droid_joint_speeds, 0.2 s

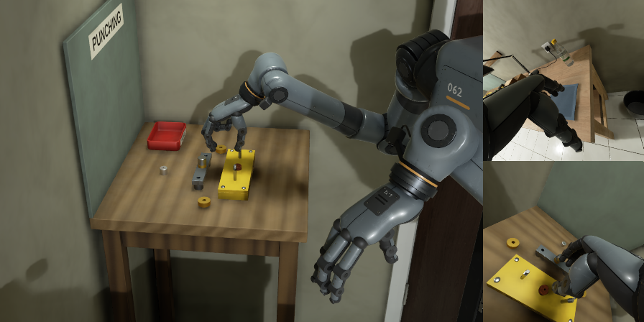R joints -19 25 31 129 24 -84 18, 374 -535 92, 1 -1 -100, 85 -53 1, 44, tips 17 17 124, 26 77 125, 6 77 125, -13 40 66. L joints 41 62 -30 142 51 -101 69, 483 147 254, 0 0 -100, -100 0 0, 96, tips 17 13 122, 29 -106 123, 6 -107 125, -18 -107 121. Torso joints 676. Base. Camera 931 685 822, -38 -78 -50, -90 44 0

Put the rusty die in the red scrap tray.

[-0.27, -0.20, 0.04, 0.33, -0.02, -0.02, -0.03, 0.54, 0.000, 0.000, 0.000, 0.000, 0.000, 0.000, 0.000, 0.000, 0.000, 0.000, 0.000, 0.000, 0.01, -0.01, -0.02, -0.02, -0.01, 0.00, 0.00, 0.00, 0.000, 0.000, 0.000, 0.000, 0.000, 0.000, 0.000, 0.000, 0.000, 0.000, 0.000, 0.000, 0.000, 0.000, 0.000, 0.00]
